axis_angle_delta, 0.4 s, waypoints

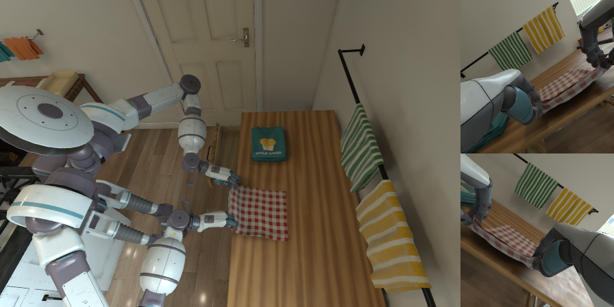R 609 -81 863, 42 6 -91, 90 10 42, 0, tips 22 52 152, 29 70 155, 6 68 153. L 607 124 858, 44 -5 -90, -89 8 -44, 0, tips 22 -52 151, 31 -71 154, 6 -69 153. Base. Camera 759 -404 1886, -15 57 -81, 99 9 -12

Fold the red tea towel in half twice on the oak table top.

right position: 2.7 -0.5 3.6; rotation: -0.11 0.99 -0.01 14.0; thumb: 0.2 1.3 -0.5; index: 0.0 -1.3 -0.5; middle: 0.0 -0.2 -0.1
left position: 2.6 -0.3 3.7; rotation: 0.10 0.99 -0.01 13.9; thumb: 0.1 -1.1 -0.4; index: -0.1 1.0 -0.4; middle: 0.1 0.1 -0.1
base: 0.0 0.0 0.0
